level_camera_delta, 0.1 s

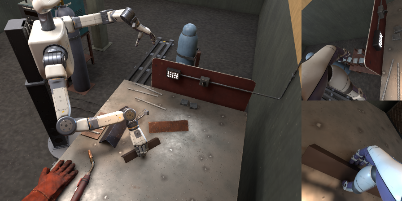R -31 1076 767, 4 100 0, 51 -2 -86, 50, tips 16 18 125, 20 79 125, 4 86 125, -12 91 121, -27 92 108. L -24 727 1345, 0 100 0, -97 0 -26, 96, tips 15 12 123, 21 -106 124, 4 -106 125, -13 -107 122, -28 -104 102. Base. Camera 1091, 1 68 74, 100 -2 0

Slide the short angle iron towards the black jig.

R500505498499500500518t499484500i501512500m500505500r500501500l500500500 L501501499500500500500 B500500500
